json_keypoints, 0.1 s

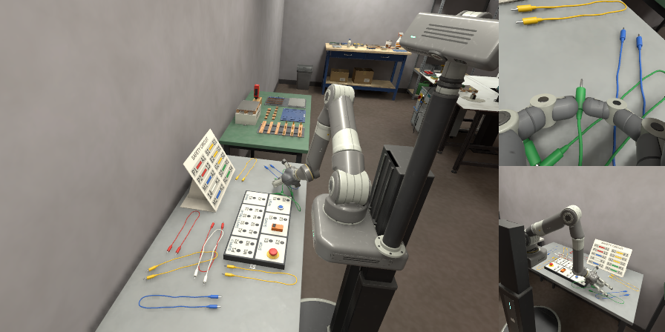R 306 -538 912, 54 -58 -61, -63 -76 15, 4, tips 0 -17 158, 30 114 166, 0 11 161, -30 126 155. Base. Camera 303 886 1844, 10 -85 -51, -99 -13 2
{"arm": {"points": [240.7, -468.7, 985.0, 313.4, -528.8, 909.7, 298.0, -547.1, 913.4], "thumb": [0.0, -16.5, 158.2], "index": [30.3, 114.4, 165.7], "middle": [0.0, 10.9, 161.2], "ring": [-30.3, 125.6, 155.4]}, "base": [0.0, 0.0, 0.000]}

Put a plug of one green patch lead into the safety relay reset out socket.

{"arm": {"points": [240.6, -468.8, 984.8, 312.0, -530.4, 909.8, 299.3, -545.5, 912.9], "thumb": [0.0, -5.3, 152.0], "index": [30.3, 120.2, 161.1], "middle": [0.0, -8.5, 148.2], "ring": [-30.3, 125.8, 155.2]}}
